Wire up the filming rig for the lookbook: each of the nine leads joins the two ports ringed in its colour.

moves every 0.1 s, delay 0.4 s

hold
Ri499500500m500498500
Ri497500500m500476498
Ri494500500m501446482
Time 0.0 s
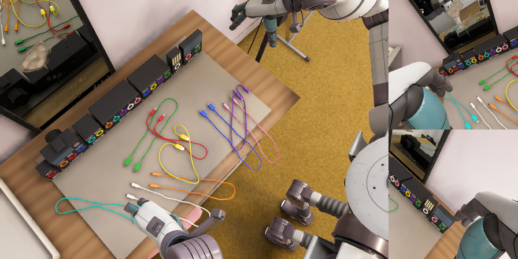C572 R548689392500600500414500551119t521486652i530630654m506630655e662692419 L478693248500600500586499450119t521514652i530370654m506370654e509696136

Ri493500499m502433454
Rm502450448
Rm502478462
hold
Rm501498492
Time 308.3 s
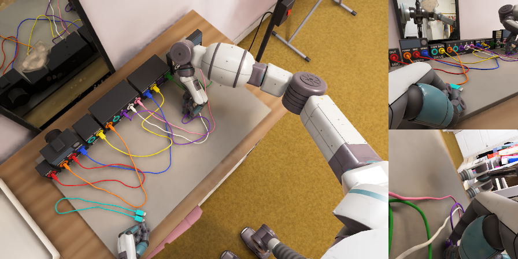C572 R494764352463583458572497431000t522545653i524571656m509556578e591711349 L454774239529582549553528420000t546420626i529444579m508450580e533767122

R498504501e500495502
Rt500499500i500501500e500497501
R498500501500501500500t500499500i500501500e502495503
R498494501500502500500i500502500e505492505
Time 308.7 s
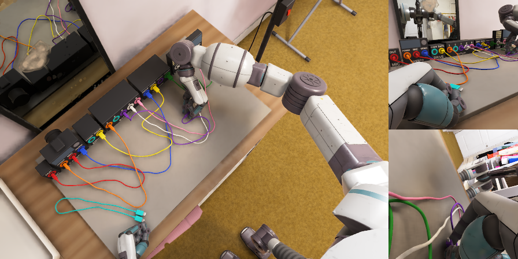C572 R494764352463583458572497431000t522545653i524571655m509556578e591711349 L454774239529582549553528420000t546420626i529444579m507450580e533767122

R499486501500502500500t500495500i499506500m500500502e507492505 Lm500501502
R499482501500503500500t500492499i499509499m500499506e507493504
R499483501499506500500t500494500i499507500m500499505 Lt494501502
R499486501499509500500t500497500i500503500m500500506
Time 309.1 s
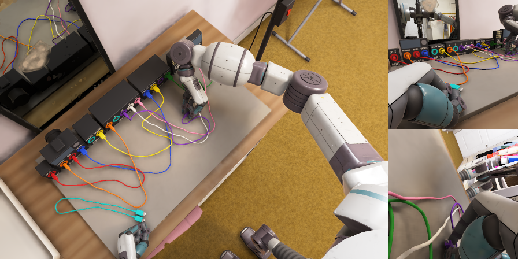C572 R494764352463583458571497430002t522542654i524573656m509556578e592708351 L454774239529582549553528420000t546420626i529444579m507450580e533767122

R500492499499513501500m500500503
R501495499499519502500t500501500m500497506
R502498497498524503500m500498505
R502497497498527503500m500500506
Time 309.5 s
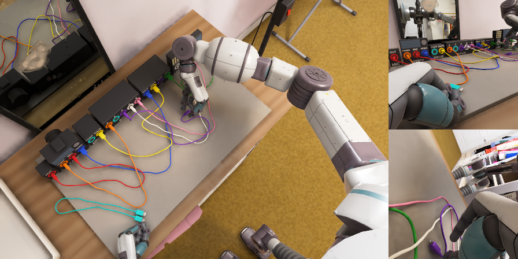C572 R494756353460583461566496425012t522536653i523581655m509555583e597706352 L454774239529582549553528420000t546420626i529444579m507450580e533767122

R502498497498526503500m500501503
R501498498498522503500 Lm500500502
R500499498499517502500m500500501
R499500499499512502500
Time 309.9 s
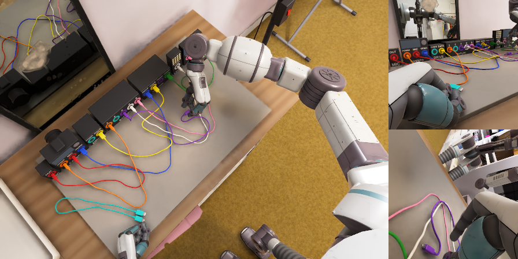C572 R494754352448581474541497409010t522536653i523580655m509553590e613709351 L454774239529582549553528420000t546420626i529444579m507450580e533767122

R499500500499506502500
hold
hold
R497501500500501500500 Lt495501501
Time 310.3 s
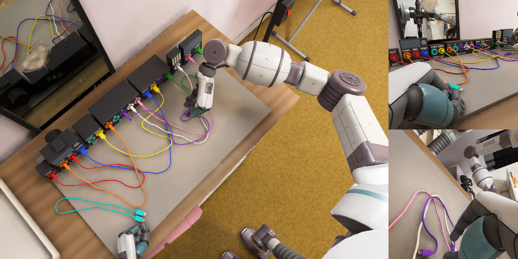C572 R495752351440579490512497401010t522536653i523580655m509554592e625710349 L454774239529582549553528420000t546420626i529444579m508450580e533767122

R498500500500504500500t500498500i500501500
R498498500500507500500
R498496499500512501500
R498494499500517501500
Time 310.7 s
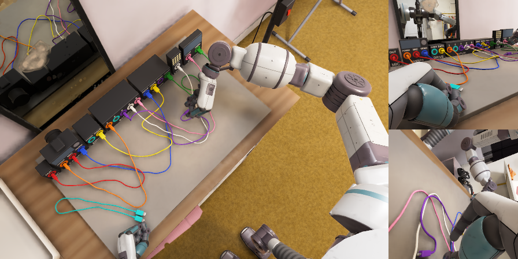C572 R495752352439578492509496400010t522536653i523580655m509554593e626710349 L454774239529582549553528420000t546420626i529444579m508450580e533767122

R499491499500523502500 Lt494500501
R498490498501528502500
R497490498501530502500
R497492497501530503500
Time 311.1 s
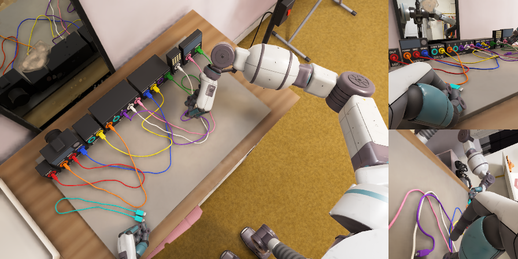C572 R495750351438578501495497400012t522535653i523581655m509554593e633710348 L454774239529582549553528420000t546420625i529444579m508450580e533767122

R497495497502528503500
R496497497502526503500
R495499497501525502500
R495501497501524502500 Lm500500501
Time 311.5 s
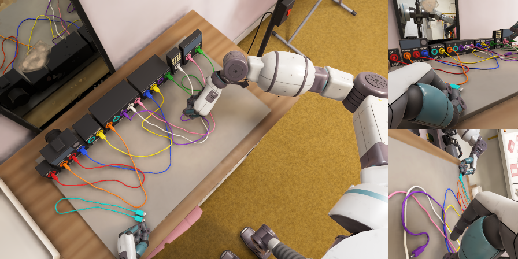C572 R494746352442577527455498411013t522534653i523581655m509554593e645706346 L454774239529582549553529420000t546420625i529444579m508450580e533767122

R495502498502524502500
R494501499503527501500
R493501499503530501500 Lt495499501
R492501499504532501500
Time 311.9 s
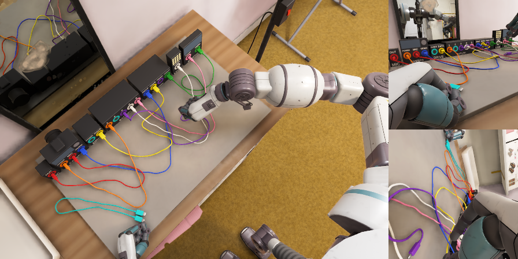C572 R494744352455575549425498434013t522534653i523581655m509554593e648708344 L454774239529582549553528420000t546420625i529444579m508450580e533767122

R493502500504532500500
R493503501504532500500
R493507501504532499500
R492511501504531499500
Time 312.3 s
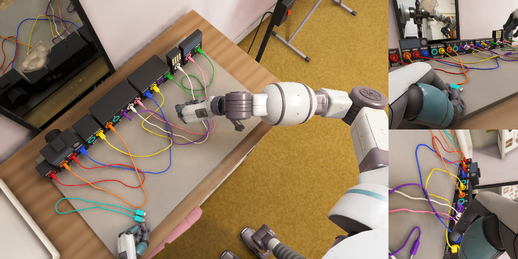C572 R493744352477572565405498469013t522534653i523581655m509554593e638727336 L454774239529582549553529420000t546420626i529444579m508450580e533767122

R492513501504531499500e445526478
R492517501504531498500 Lm500500502
R492518502503530498500 Lt494500501
R493517502503525498500
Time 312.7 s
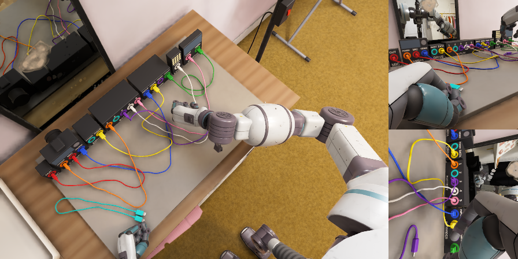C572 R493746352509569571401498514013t522534653i523581655m509554593e617743326 L454774239529582549553529420000t546419626i529444579m508450580e533767122

R494514502502520498500 Lm500501502
R496511501502515498500
R497508500501509498500
R497505500501504499500
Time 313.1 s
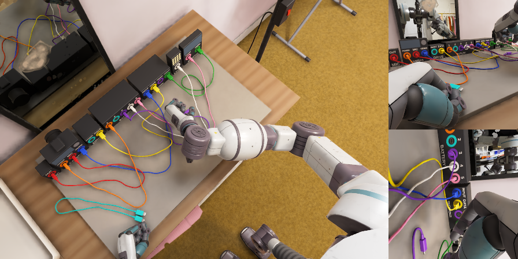C572 R492752353539567563416498554013t522534653i523581655m509554593e597751317 L454774239529582549553529420000t546419626i529444579m508450580e533767122

hold
hold
R499501501
Lm499500501
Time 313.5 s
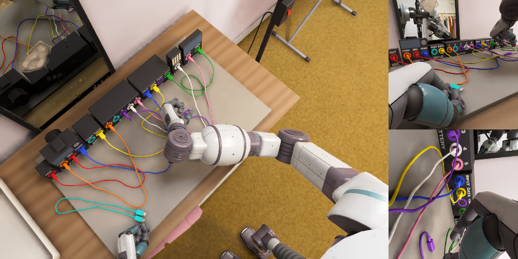C572 R491756353552565556428498569013t522534653i523581655m509554593e590752314 L454774239529582549553529420000t546420626i529444579m508450580e533767122

hold
R499501501 Lt494500500
hold
hold
